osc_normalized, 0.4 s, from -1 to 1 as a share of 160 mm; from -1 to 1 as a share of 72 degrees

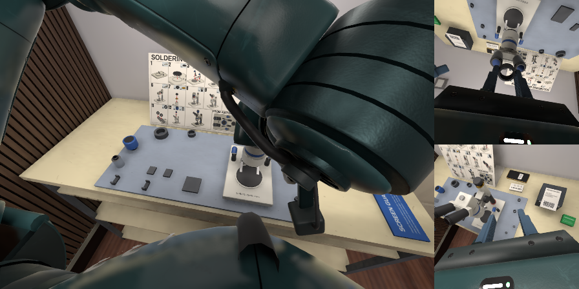R 413 -227 1156, 61 36 -71, 51 -86 0, 48. L 329 -39 1154, 70 -1 -71, 1 100 0, 33. Base. Head 10 46. Camera 109 14 1345, 68 12 -72, 17 -99 0

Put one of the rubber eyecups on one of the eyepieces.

[0.000, 0.000, 0.000, 0.000, 0.000, 0.000, 0.13, 0.071, -0.134, -0.066, 0.002, -0.005, -0.002, 1.00, 0.000, 0.000, 0.000, 0.000, 0.000]
